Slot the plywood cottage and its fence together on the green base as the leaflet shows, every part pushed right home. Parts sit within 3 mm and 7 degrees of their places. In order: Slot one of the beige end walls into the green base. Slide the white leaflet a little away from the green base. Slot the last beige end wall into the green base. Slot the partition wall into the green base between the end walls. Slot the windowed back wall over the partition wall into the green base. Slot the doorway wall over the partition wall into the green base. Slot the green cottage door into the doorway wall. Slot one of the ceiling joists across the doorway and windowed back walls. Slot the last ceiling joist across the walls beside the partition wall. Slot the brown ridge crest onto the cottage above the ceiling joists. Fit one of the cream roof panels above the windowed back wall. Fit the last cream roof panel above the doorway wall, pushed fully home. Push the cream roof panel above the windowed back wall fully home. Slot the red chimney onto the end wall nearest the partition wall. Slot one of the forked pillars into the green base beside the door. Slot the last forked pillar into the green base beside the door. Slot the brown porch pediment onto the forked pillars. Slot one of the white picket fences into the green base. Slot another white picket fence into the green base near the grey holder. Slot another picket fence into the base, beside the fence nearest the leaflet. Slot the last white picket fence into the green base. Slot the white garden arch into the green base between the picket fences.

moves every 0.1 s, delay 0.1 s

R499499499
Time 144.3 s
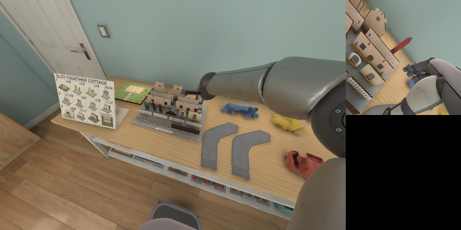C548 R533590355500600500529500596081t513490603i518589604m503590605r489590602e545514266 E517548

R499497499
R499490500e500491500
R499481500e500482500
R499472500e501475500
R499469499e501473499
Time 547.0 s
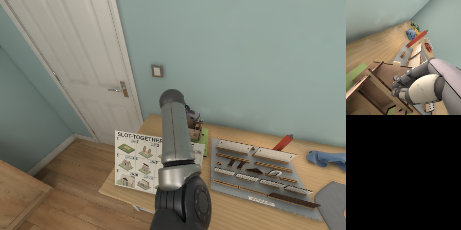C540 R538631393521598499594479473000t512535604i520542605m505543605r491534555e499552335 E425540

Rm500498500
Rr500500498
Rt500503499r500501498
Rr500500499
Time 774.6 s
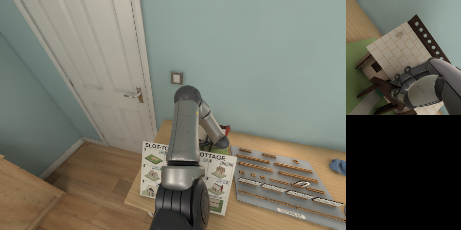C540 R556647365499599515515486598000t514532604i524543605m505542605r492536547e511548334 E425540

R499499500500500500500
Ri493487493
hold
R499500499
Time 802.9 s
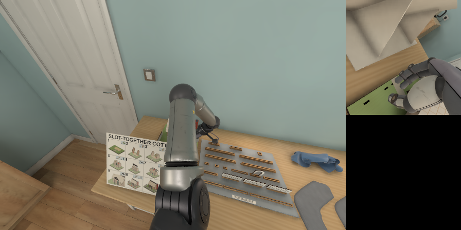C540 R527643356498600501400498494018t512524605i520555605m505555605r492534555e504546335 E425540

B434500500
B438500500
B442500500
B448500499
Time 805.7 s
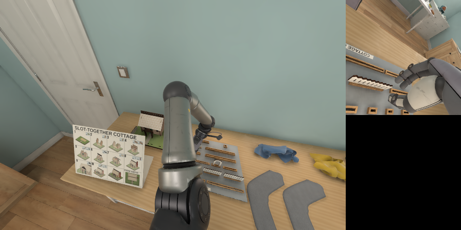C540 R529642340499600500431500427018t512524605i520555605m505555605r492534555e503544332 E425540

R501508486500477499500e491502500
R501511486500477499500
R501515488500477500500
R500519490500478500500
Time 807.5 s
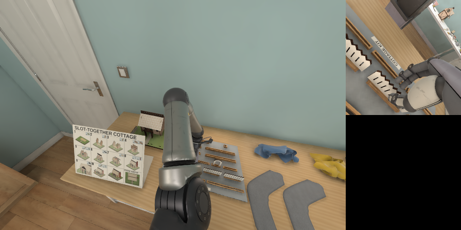C540 R530659333500600500475500403015t513526605i520553605m505553605r492534555e502551335 E425540

R499507499t500505500i500495500m500495500
Rt500505500i500495500m500495500
Rt500505500i500495500m500495500
Rt500505500i500494500m500495500
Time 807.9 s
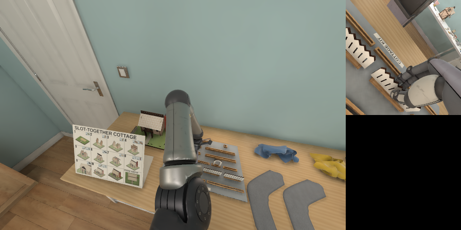C540 R530662333500600500475500403003t513531605i520547606m505547605r492534555e503553336 E425540

Rt500501500m500499500
Rt501506497i499497498m500498498
Rt501512495i498496497m500496497r500500498
Rt502517494i498495497m500494497
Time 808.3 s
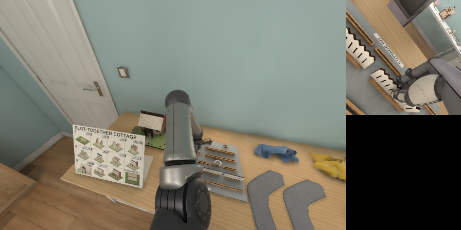C540 R530662333500600500475500403001t513532605i520545606m505546605r492534555e503553336 E425540

Rt501515494i498494497r500500497
Rt502513495i499493497
R500496499r500500498
R500490499r500500498
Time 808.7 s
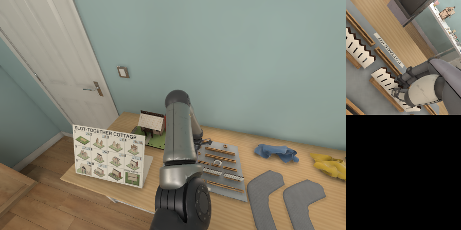C540 R530662333500600500475500403000t513534604i520546605m506546605r492534552e504553336 E425540

R500481499e490489496
R499474499t501513495m499494497r500500498e486484494
R499467500500502500500
R497463501500506500500i498494498r500500498
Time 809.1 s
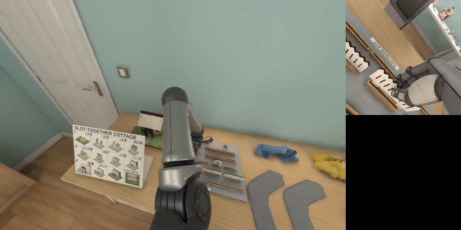C540 R530655333500600500475500403000t513534604i520545605m506546605r492534550e501550335 E425540

R494462505500511500500
R489466510500517500500
R485473516500520500500r500501499
R481479520500523500500
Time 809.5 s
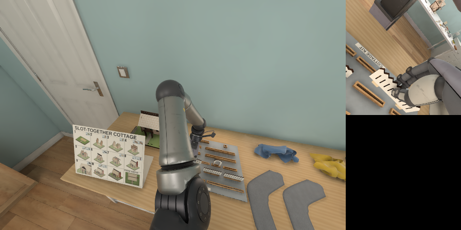C540 R527643335500600500461500408000t513534604i520546605m505546605r492534548e497542331 E425540

R478484524500523500500
R476488525500524500500e498499499
R475491527500523501500r500501499e498501500
R474493527500523501500
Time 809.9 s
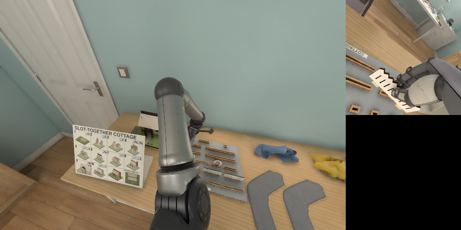C540 R520638343501600500437500422000t513534604i520546605m505546605r492535548e496540330 E425540

R474495528500523501500
R474496529500524500500
R473498529500524500500
R473499529501524500500
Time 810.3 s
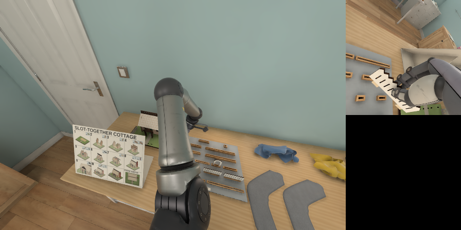C540 R511636354500600499418500442000t513534604i520546605m505546605r492536547e496540330 E425540

R473501529501523500500
R474502529501523500500
R474504529500523500500
R474506528500524501500e497508504
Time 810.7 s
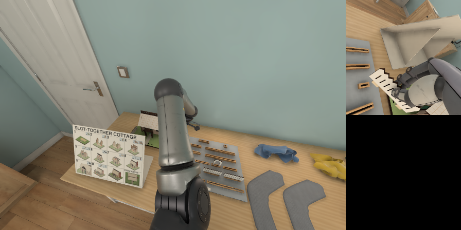C540 R502637364500600500406500467000t513534604i520546605m505546605r492536547e496541330 E425540

R475508528500524501500
R476509527501523500500
R476512526501523500500
R478516525501523500500
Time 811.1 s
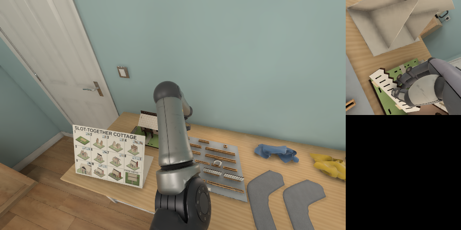C540 R494640374500600499400500495000t513534604i520546605m505546605r492536547e495543331 E425540

R481520521500522500500
R485522516500519500500
R490522511500515500500
R494519506501510500500
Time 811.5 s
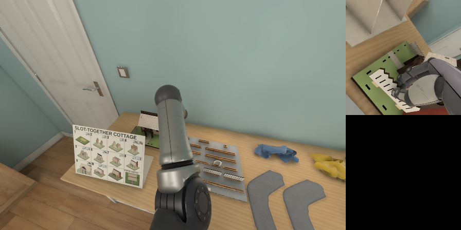C540 R487647381500600499402500520000t513534604i520546605m505546605r492536547e496547333 E425540

R498514502501506500500
R499508500
hold
hold
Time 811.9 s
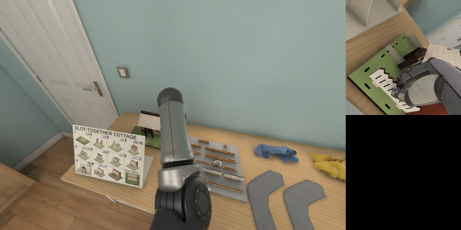C540 R486652382500600500404500527000t513534604i520546605m505546605r492536547e497550335 E425540

hold
Rm499493496
hold
hold
R499498498
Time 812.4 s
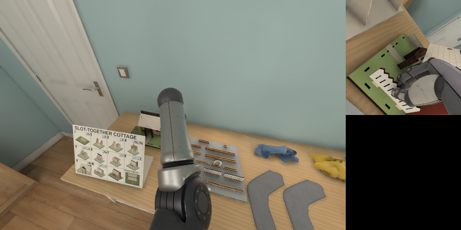C540 R486652382500600500404500527000t513534604i520546605m505545605r492536547e497551335 E425540

hold
hold
hold
hold
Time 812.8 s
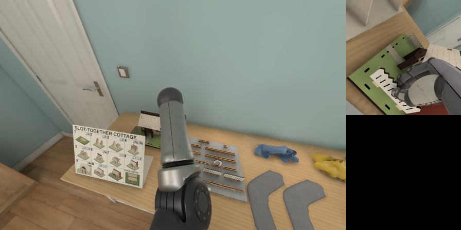C540 R486652382500600500404500527000t513534604i520546605m505545605r492536547e497550335 E425540

R500501500500500501500
R500503500499500502500
R500505500499500503500
R500505500498500504500
R500506500499500504500
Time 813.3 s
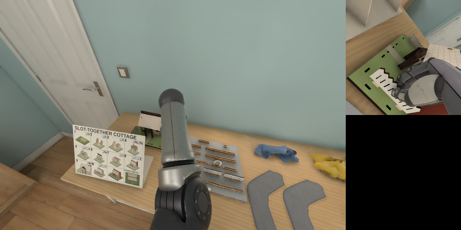C540 R486653382497600499404498527000t513534604i520546605m505545605r492536547e498552335 E425540

R500506500499500503500
R500506500
R500506499
R500506499
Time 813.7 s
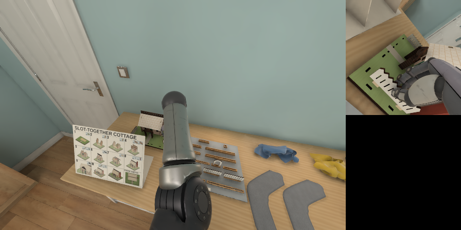C540 R486656383494600498404495527000t513534604i520546605m505545605r492536547e501555336 E425540

R500506499
R500506499
R499506499
R499506499
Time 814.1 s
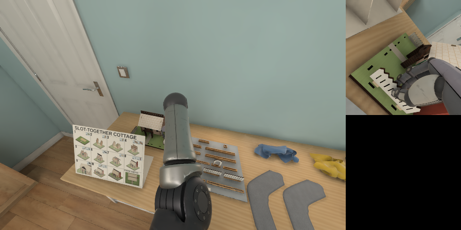C540 R486658383494600498404495527000t513534604i520546605m505545605r492536547e502556337 E425540

R500505499
R500503499
R499502499
R499502499
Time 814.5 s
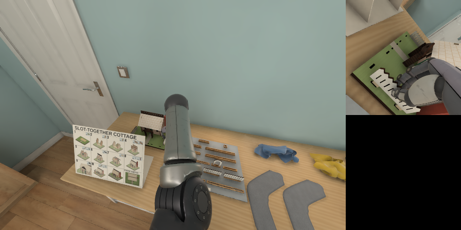C540 R486660383494600498404495527000t513534604i520546605m505545605r492536547e503558337 E425540

R500503499
R500503499e507504501
R500504499
R500504499
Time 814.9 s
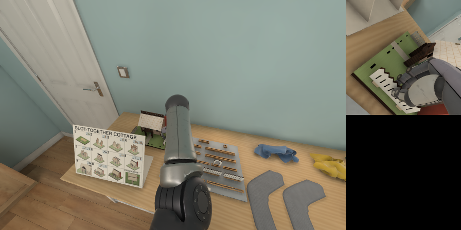C540 R486661383494600498404495527000t513534604i520546605m505545605r492536547e504559338 E425540

R500505500500500500500
R500506500
R500499500
hold
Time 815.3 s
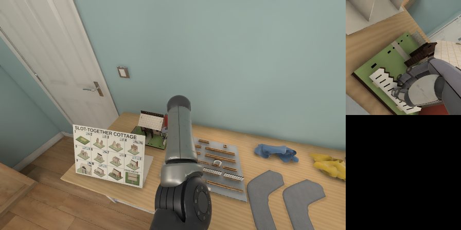C540 R486662383493600498404494526000t513534604i520546605m505545605r492536547e505560338 E425540

hold
hold
hold
hold
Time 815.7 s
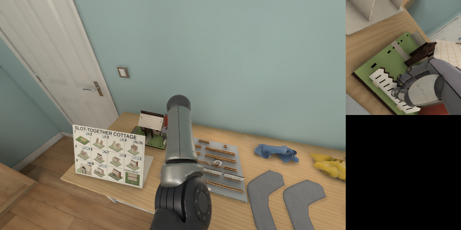C540 R486661383494600498404495527000t513534604i520546605m505546605r492536547e505559338 E425540

R500499499
R500500499
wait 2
Rt501515494i498491496
R500501500t502523489i497487494m499488494
R500502500t503526487i497486493m499487493
R500503500
